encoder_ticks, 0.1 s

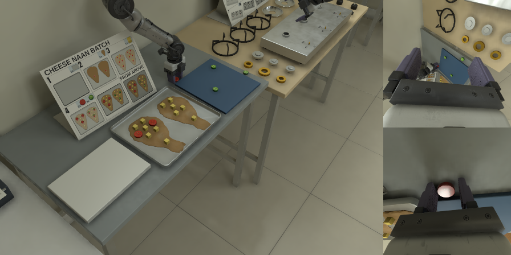R joints 6 52 -93 99 4 -47 61, 69 -297 14, 0 0 -100, -47 88 0, 43. L joints 11 64 -55 129 87 -84 -12, 156 247 292, -64 -31 -71, 64 30 -71, 94. Torso joints 687. Base. Camera 1310 -779 1065, -63 29 -72, 41 91 1
2114,2645,985,3178,2096,1513,2741,43,2170,2781,1418,3519,3042,1090,1911,94,687,0,0,2048

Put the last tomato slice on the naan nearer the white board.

2114,2645,985,3179,2096,1513,2741,40,2170,2781,1418,3519,3042,1090,1911,94,687,0,0,2048
